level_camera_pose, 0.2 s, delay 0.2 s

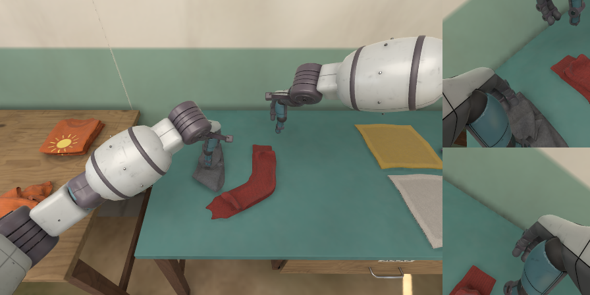R 207 513 631, 0 100 0, 1 0 100, 49, tips 21 23 153, 30 93 155, 5 93 154. L -34 560 525, 0 100 0, -19 0 -98, 70, tips 21 -13 153, 30 -103 155, 6 -103 154. Base. Head 0 46. Camera 1460, 0 72 70, 100 0 0
R552628408500600500501500600049t500500500i500500500m500500500 L492640381500600500481500402070t500500500i500500500m500500500 B500500500 E500500

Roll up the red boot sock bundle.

R552628408500600500501500600050 L493637372501600500464500407070
